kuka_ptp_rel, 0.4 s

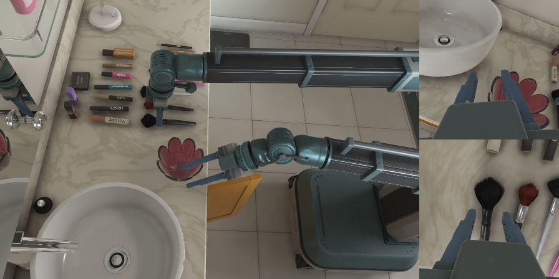R joints -4 233 233 0 -86 1, 932 -104 46, 7 0 -100, 5 -100 0, 40. L joints -7 107 80 -27 -35 51, 835 131 161, 85 15 -51, 34 -90 29, 36. Torso joints 595. Camera 858 443 971, -8 -46 -89, -100 -2 10

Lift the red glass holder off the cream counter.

R: PTP_REL {A1 -0.03, A2 -0.4, A3 -0.3, A4 -0.02, A5 0.05, A6 0.03}
L: PTP_REL {A1 0.04, A2 -0.2, A3 -0.1, A4 -0.04, A5 0.16, A6 0.01}
SET_torso({t1 -21.6})
